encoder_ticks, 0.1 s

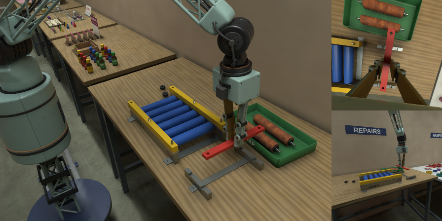R joints 53 53 80 0 46 -53, 585 -748 123, 1 -2 -100, 0 -100 2, 25. Torso joints 244. Base. Camera 71 -1301 715, 37 76 -54, 86 -49 -10
2656,2652,2953,2046,2571,1443,25,244,0,0,2048

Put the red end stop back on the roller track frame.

2647,2613,3034,2048,2546,1451,0,244,0,0,2048
